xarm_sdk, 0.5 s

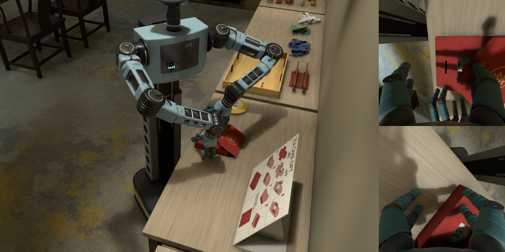R 347 10 37, -33 -3 -94, -94 14 32, 78, tips 19 -47 131, 19 47 131, -19 44 131, -19 -47 131. L 261 115 113, -33 -26 -91, 70 58 -42, 112, tips 19 65 131, 19 -66 131, -19 -66 131, -19 67 131. Base. Camera 1360 -660 1157, -67 39 -63, 48 87 2
right.set_servo_cartesian([346.6, 9.9, 37.5, 161.1, -4.3, -96.8])
right.set_gripper_position(593)
right.move_thumb(18.6, -47.2, 130.8)
right.move_index(18.6, 46.9, 130.8)
right.move_middle(-18.6, 43.5, 131.4)
right.move_ring(-18.6, -47.4, 131.1)
left.set_servo_cartesian([260.7, 114.9, 113.2, -155.1, -0.3, 129.4])
left.set_gripper_position(850)
left.move_thumb(18.6, 65.4, 131.4)
left.move_index(18.6, -66.2, 131.1)
left.move_middle(-18.6, -65.8, 131.3)
left.move_ring(-18.6, 66.6, 131.2)
base.move(0.0, 0.0, 0.0)

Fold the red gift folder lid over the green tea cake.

right.set_servo_cartesian([340.3, 1.5, 33.4, 162.1, -4.9, -96.9])
right.set_gripper_position(589)
right.move_thumb(18.6, -47.3, 130.8)
right.move_middle(-18.6, 32.2, 131.4)
right.move_ring(-18.6, -47.2, 131.2)
left.set_servo_cartesian([230.1, 88.9, 83.1, -165.0, -0.1, 129.6])
left.set_gripper_position(845)
left.move_thumb(18.8, 63.0, 132.0)
left.move_index(18.6, -66.2, 130.6)
left.move_middle(-18.6, -66.5, 130.5)
left.move_ring(-18.6, 61.9, 131.9)
base.move(0.2, 0.1, 0.0)
